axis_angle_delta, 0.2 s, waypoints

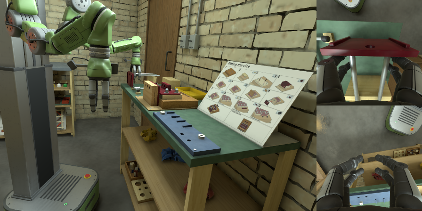R 468 -385 961, 0 0 -100, -35 94 1, 27, tips 18 -22 147, 18 22 147, -18 22 147, -18 -22 147. L 358 494 921, 0 1 -100, -48 88 1, 86, tips 18 51 147, 18 -51 147, -18 -51 147, -18 50 147. Base. Camera 717 -942 1153, -11 95 -29, 99 13 8

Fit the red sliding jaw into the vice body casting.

right position: 0.0 0.0 0.0; rotation: 0.59 0.81 -0.02 0.1; gripper: 2.7; index: 0.0 0.0 0.0; middle: 0.0 0.0 0.0; ring: 0.0 0.0 0.0
left gripper: 8.0; thumb: 0.0 -0.3 0.0; index: 0.0 0.3 0.0; middle: 0.0 0.5 0.0; ring: 0.0 -0.4 0.0
base: 0.0 0.0 0.0
